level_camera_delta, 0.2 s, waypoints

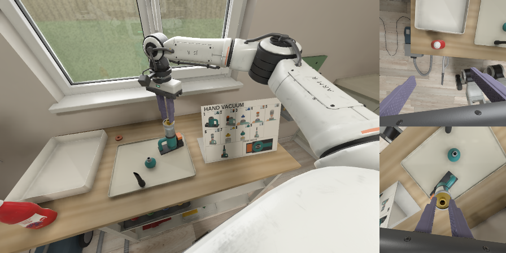R -92 339 417, 0 100 0, -86 0 51, 28. L -455 198 42, 0 100 0, 88 0 48, 128. Base. Head -28 43. Camera 1207, 0 68 73, 100 0 0

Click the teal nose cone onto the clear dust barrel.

R489489487500500500503 L500500500
